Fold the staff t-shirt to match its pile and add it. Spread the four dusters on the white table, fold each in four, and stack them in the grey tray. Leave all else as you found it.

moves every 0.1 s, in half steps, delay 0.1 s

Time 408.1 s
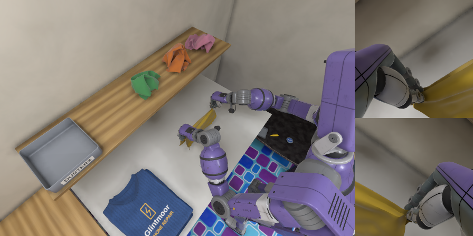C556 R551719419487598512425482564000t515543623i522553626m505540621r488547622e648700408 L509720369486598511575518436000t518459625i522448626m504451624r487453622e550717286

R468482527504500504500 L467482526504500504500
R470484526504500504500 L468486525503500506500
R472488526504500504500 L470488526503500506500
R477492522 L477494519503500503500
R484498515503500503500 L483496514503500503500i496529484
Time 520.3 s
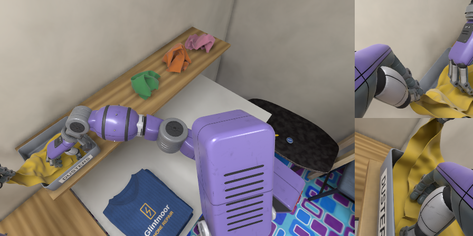C556 R398668315492600497408491461046t515516624i521577625m504577625r488578622e494637324 L374639292490593536524538411000t513454623i521451625m504453626r488453622e424657226

R504504502t500505500i500495500m500495500r500495500
R504504502i500495500m500495500r500495500
R504506504t501504500i500495500m500495500r500495500
R506506503t501504500i500495500m500495500r500495500
R506506503t500504500i500495500m500495500r500495500
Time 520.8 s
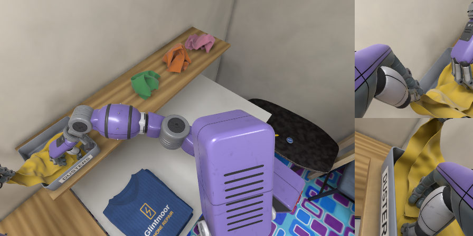C556 R399669316492600497408491461033t515521624i521569625m504570625r488570622e496638328 L374639292490593536524538411000t513454623i521451625m504453626r488453622e424657226

R506504503t500504500i500495500m500495500r500495500
R504506502t500504500i500495500m500495500r500495500
R504506502t500504500i500495500m500495500r500495500
R506506503t500504500i500495500m500495500r500495500
R506506503t500504500i500495500m500495500r500495500
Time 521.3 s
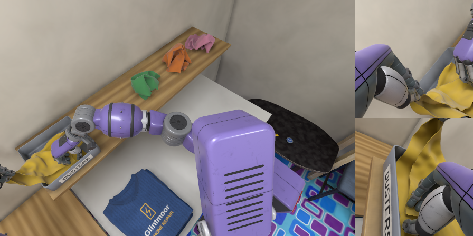C556 R401669316492600497408491461019t515528624i521561625m504562625r488562622e498638331 L374639292490593536524538411000t513454623i521451625m504453626r488453622e424657226

R504504502t500504500i500495500m500495500r500495500
R504506502t500503500i500495500m500495500r500495500
R506506503t500503500i500495500m500495500r500495500
Rt500504501i500494500m500495500r500495500
Ri500494500m500495500r500494500
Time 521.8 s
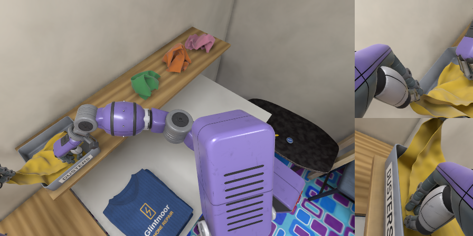C556 R402669317492600496408491461005t515534624i521554626m504555626r488555622e499638334 L374639292490593536524538411000t513454623i521451625m504453626r488453622e424657226

Rt500504500i500493498m500494499r500494500
Rt500507500m500493499r500495500
R499506501
R499504501t501511497i499497499m500496498
Rt504529487i498488494m501490494
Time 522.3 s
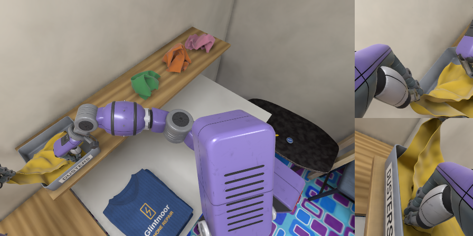C556 R402668317492600496408491461000t514536626i521545624m504550627r487547622e499638334 L374639292490593536524538411000t513454623i521451625m504453626r488453622e424657226

Rt506542476i497480488m501486491
R500504500t508543474i497476486m501487493
hold
hold
Rt508536477m502488493
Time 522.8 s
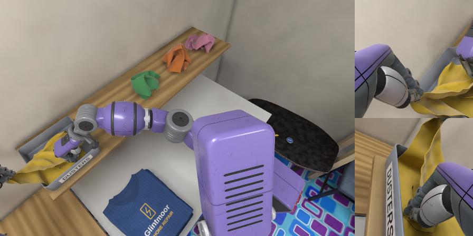C556 R402669317492600496409491461000t513546622i521546624m503547625r488547622e499638334 L374639292490593536524538411000t513454623i521451625m504453626r488453622e424657226

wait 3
R499498501
R499496501
R499488501e500486494
R499482501e502482493
R500476503499500501500e500482494
R501476501
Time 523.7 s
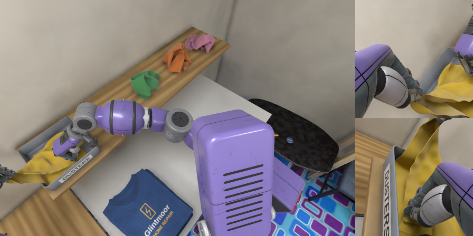C556 R402667317492600496409491461000t512546622i521546624m503547625r488547622e499636333 L374639293490593536524538411000t513454623i521451625m504453626r488453622e424657226

R501470504498502504500
R503470506498506507500
R505464509497508508500
R507462507496508507500t503495502i500504501m501503500r500504500
R506466506497506506500
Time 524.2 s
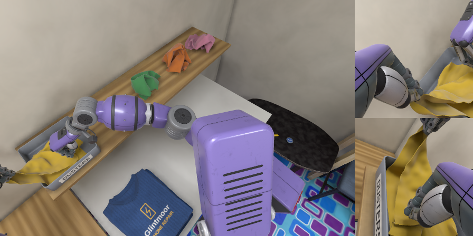C556 R402659318487599495408486464000t512546622i521546624m503547625r488547622e501633335 L374639293490593536524538411000t513454623i521451625m504453626r488453622e424657226

R504474504498504504500t502497501m500503501
R503486503t503519491i499489495m500496498
Rt502515493i499491496m500496498
Rt501505498i500497499m500499499
Rt501498500i499500500m500501500
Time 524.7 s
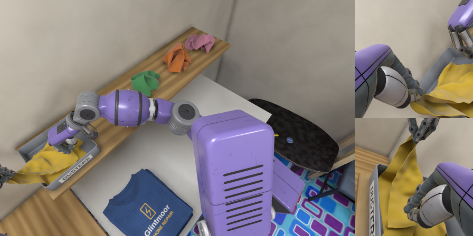C556 R403654319484599494407483467000t513544623i522550625m503550625r488551622e503631337 L374639293490593536524538411000t513454623i521451625m504453626r488453622e424657226

hold
Rm500499500
R504496504500500503500t501499500i501502500m500501500r500502500 L503494500
R514488512498500504500t501489501i502511502m499511501r500509500 L507480499503498500500
R528478521497500508500t500479501i501522502m500517501r500521501 L513464496506498503500
R542470527497500511500t500478501i500520501m501516500r500518500 L521450493508498503500
R552468528495500513500i499515499m501515500r500510499 L526440492511498503500
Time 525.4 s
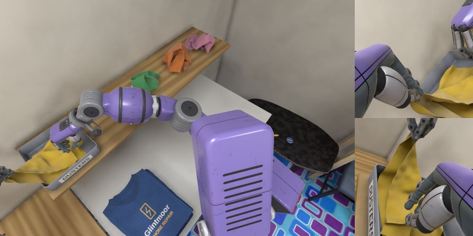C556 R406651321481598493408480467012t514533624i524561627m503560626r487560622e507630342 L375635292489592538525540412000t514454623i521451625m504453626r488453622e424656226

R555472525494500514500t501494500i498506499r500506499 L528438492511496503500
R555480523494500514500 L531440489511496503500
R552488520494500514500 L531444489511498503500
R553494515494500514500t501501500i499500499 L534444490513498505500
R559500513493498515500r500501500 L538442488514498503500
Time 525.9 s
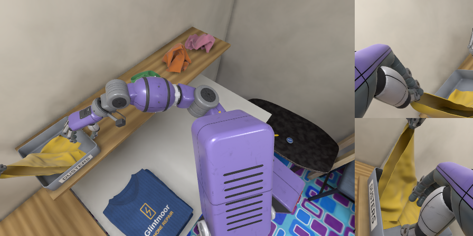C556 R419645327468594490411467469041t514519624i521575626m504575626r487574622e523632357 L382620290485587547526549417000t514454623i521451625m504453626r488453622e424652225

R566504509494496517500 L543444487514498503500
R569508506494496517500 L543444487514498506500
R566508500491498517500e578526533 L544446486514498506500
R564510497491498517500e574524526 L547452486515498505500
R561512492493496515500e573528522 L547458486514498503500
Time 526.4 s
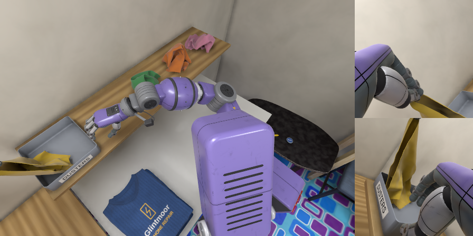C556 R435645329454588484418452470040t515520624i521574625m504575626r487575622e543639368 L393605287480580557525560424000t514454623i521451625m504453626r488453622e424650224

R556514486493494515500e562530516 L546466484514498503500
R550516480493492515500 L546472484513498505500
R547518477493492515500 L543478484510500504500
R546522476493490515500 L543480484508500503500
R545528474491490514500 L544482483508502503500t508464476m502514491
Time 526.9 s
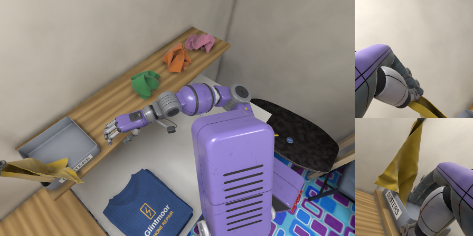C556 R448649325443579476427438469040t515520624i521574625m504575626r487575622e559647372 L404596284476572565524569432000t513453623i521451625m504452626r488453622e424651222

R543534473493488513500 L544484483510500502500
R542536471494488514500 L544488483510500502500
R537534475494490514500 L537492484508500503500
R529528481494494511500 L530496488506502503500
R517518486497496506500 L520498492504502502500
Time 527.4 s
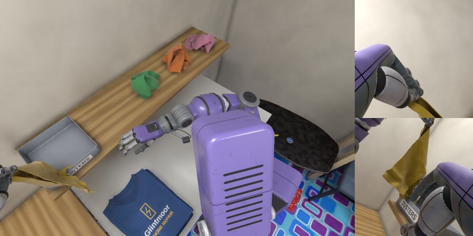C556 R459656318436569466439428467040t515520624i521574625m504575626r487575622e571656372 L415592279474566571522575438000t513453622i521451625m503452626r488453622e424652220

hold
hold
hold
hold
R500500500
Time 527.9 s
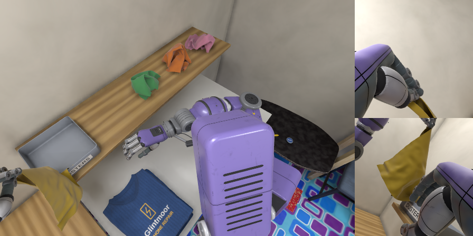C556 R461659316435567464442426467040t515520624i521574625m504575626r487575622e573658371 L418592278475564572521577439000t513453622i521451625m503452626r488453622e424652219

hold
hold
hold
hold
hold
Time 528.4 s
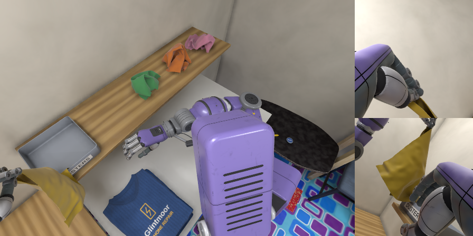C556 R461659316435567464441426467040t515520624i521574625m504575626r487575622e573658371 L418592278475564572521577439000t513453622i521451625m503452626r488453622e424652220

hold
hold
hold
hold
hold
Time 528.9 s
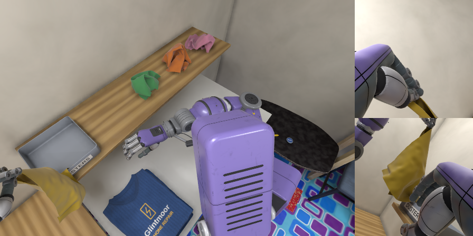C556 R461659316435567464441426467040t515520624i521574625m504575626r487575622e573658371 L418592278475564572521577439000t513453622i521451625m503452626r488453622e424652220

hold
hold
hold
hold
hold
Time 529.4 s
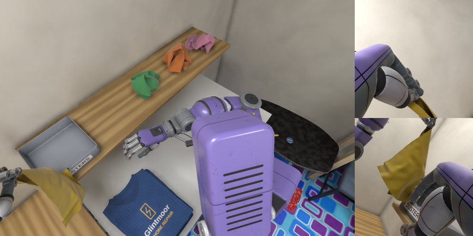C556 R461659316435567464441426467040t515520624i521574625m504575626r487575622e573658371 L418592278475564572521577439000t513453622i521451625m503452626r488453622e424652220

hold
hold
hold
hold
hold
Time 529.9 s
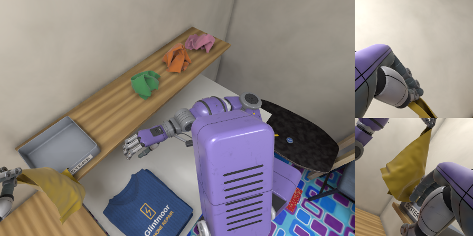C556 R461659316435567464441426467040t515520624i521574625m504575626r487575622e573658371 L418592278475564572521577439000t513453622i521451625m503452626r488453622e424652220

hold
hold
hold
hold
hold
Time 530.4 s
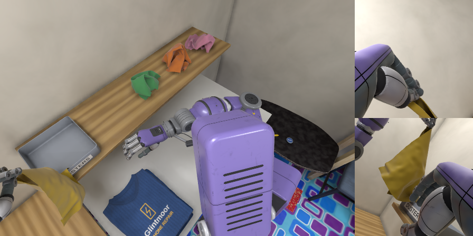C556 R461659316435567464441426467040t515520624i521574625m504575626r487575622e573658371 L418592278475564572521577439000t513453622i521451625m503452626r488453622e424652220

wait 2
Re499514499
Rt500498500i500501500m500501499r500501500e494524497
R500498492503500497500t500493500i500507500m500507499r500507500
R501492477510500496500t500490500i500510500m500509499r500510500e483498502
R502480462517502495500m500508500
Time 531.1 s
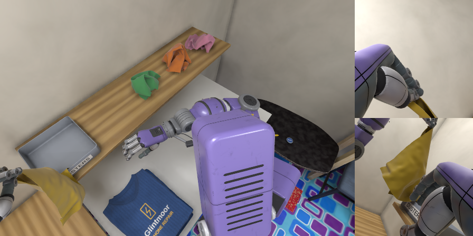C556 R461658315436568466441427466048t515516624i521578625m504579625r487579622e572661371 L418592279475564572521577439000t513453622i521451625m503452626r488453622e424652219

R501474449524504491500
R500472445529504489500
R497474445529504489500
R497474445529504489500
R496474446529504489500
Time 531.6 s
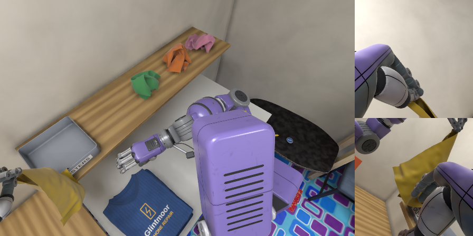C556 R461652303441579484434441453060t515510624i521584625m504584625r487585622e559653372 L418592278475564572521577439000t513453622i521451625m503452626r488453622e424652219

R493476446530504491500
R491480447531504492500
R491482450530502494500
R491480450531500495500
R489482450533498497500
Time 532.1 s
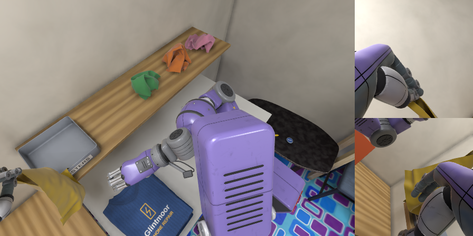C556 R460647290447584508429460442060t515510624i521584625m504584625r487585622e539637366 L418592278475564572521577439000t513453622i521451625m503452626r488453622e424652219

R487484452531498498500e447430451
R487486454531498498500
R486486456531498498500
R485488461526498498500
R489492471520498498500
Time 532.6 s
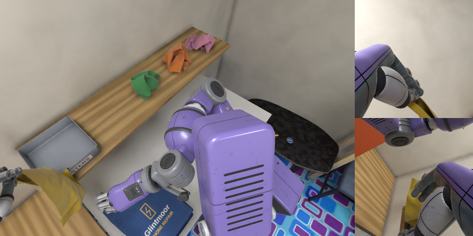C556 R456643279449580530429480433060t515510624i521584625m504584625r487585622e525620353 L418592278475564572521577439000t513453622i521451625m503452626r488453622e424652219

R495496483513498499500
hold
R500498500
hold
hold
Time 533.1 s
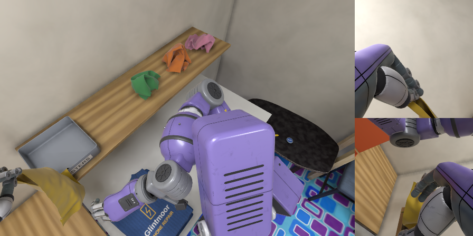C556 R455642276449578536429486431060t515510624i521584625m504584625r487585622e521615347 L418592278475564572521577439000t513453622i521451625m503452626r488453622e424652219

hold
R489498488500502500500e482502484
R475496477501506499500e467498468
R460494461503510497500
R452494455503512497500
R449496452503512497500
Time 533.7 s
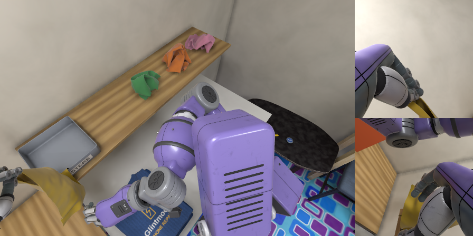C556 R450641272451579538427487433060t515510624i521584625m504584625r487585622e515614341 L418592279475564572521577439000t513453622i521451625m503452626r488453622e424652219

R450496456503512497500e471470429
R451496461504512499500e485460429
R453498465504510499500e492460430
R453502465503510497500e490470432
R450504468501508499500e490476432 L500500500
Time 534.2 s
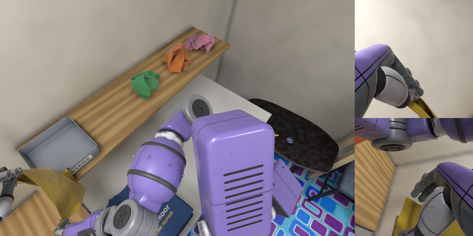C556 R438640262458578546419492441060t515510624i521584625m504584625r487585622e508606323 L418592278475564572521577439000t513453622i521451625m503452626r488453622e424652219

R453506473501508499500e489490445
R457506483501508499500
R468506495501506499500
R474508508500504500500
R480510514
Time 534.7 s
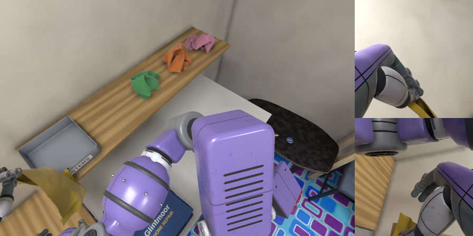C556 R427642256464579550415495448060t515510624i521584625m504584625r487585622e504604309 L418592278475564572521577439000t513453622i521451625m503452626r488453622e424652219

R480512516
R481516518
R481518521
R481520524
R481520526
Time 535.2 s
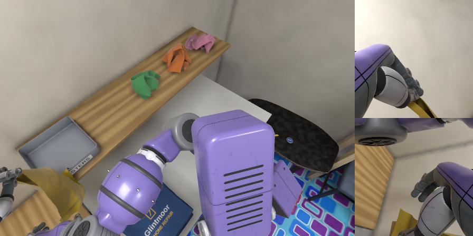C556 R422645260464579550415495448060t515510624i521584625m504584625r487585622e502607311 L418592278475564572521577439000t513453622i521451625m503452626r488453622e424653219

R487518524
R491514517
hold
R497502503
hold
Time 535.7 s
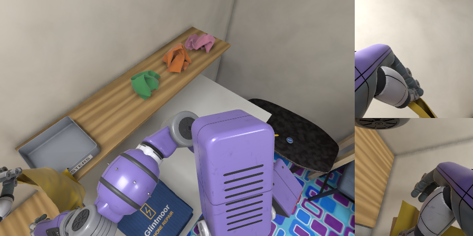C556 R418649265464579550415494448060t515510624i521584625m504584625r487585622e502610314 L418592278475564572521577439000t513453622i521451625m503452626r488453622e424653219

R500500500
Rt500505500i500497500m500497500r500497500
Rt500507500i500495500m500495500r500495500
Ri500495500r500495500
Rt500505500i500495500m500495500r500495500
Ri500495500m500495500r500495500
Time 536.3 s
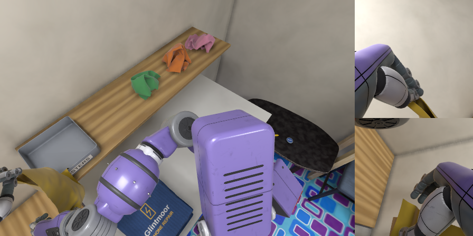C556 R418649266464579550415494448050t515515624i521580625m504580625r487581622e502610314 L418592278475564572521577439000t513453622i521451625m503452626r488453622e424653219

Rt500503500i500495500m500495500r500495500
Rt500503500i500495500m500495500r500495500
Rt500503500i500496500m500495500r500495500
Rt500503500i500496500m500495500r500495500
Rt500503500i500496500m500495500r500495500
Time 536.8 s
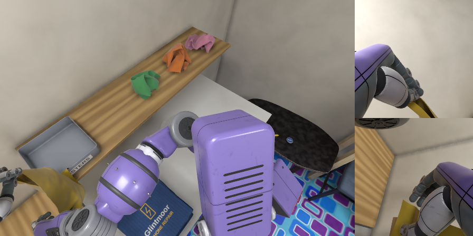C556 R418649265464579550415494448038t515520624i521573625m504573625r487573622e502610314 L418592278475564572521577439000t513453622i521451625m503452626r488453622e424653219

Rt500503500i500496500m500495500r500495500
Rt500503500i500496500m500495500r500495500
Rt500503500i500496500m500495500r500495500
Rt500503500i500496500m500495500r500495500
Rt500504500i500496500m500495500r500495500
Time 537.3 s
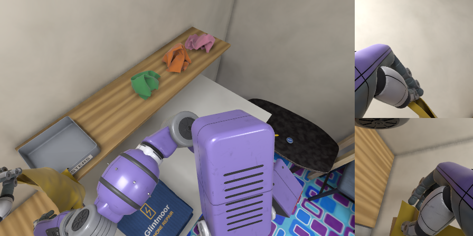C556 R418649265464579550415494448027t515524624i521567625m504565625r487565622e502610314 L418592278475564572521577439000t513453622i521451625m503452626r488453622e424653219

Ri500496500m500495500r500495500
Rt500504500i500496500m500495500r500495500
Rt500504500i500496500m500495500r500495500
Rt500504500i500495500m500495500r500495500
Rt500504500i500495500m500495500r500495500
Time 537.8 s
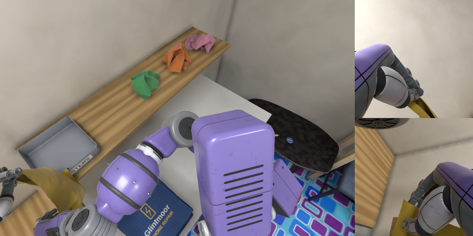C556 R418649265464579550415494448015t515529624i521561625m504557625r487558622e502610314 L418592278475564572521577439000t513453622i521451625m503452626r488453622e424653219

Rt499504500i500495500m500495500r500495500
Rt499504500i500495500m500495500r500495500
Rt500504500i500495500m500495500r500494500
Rt500504500i500495500m500495500
Rt500504500i500494499
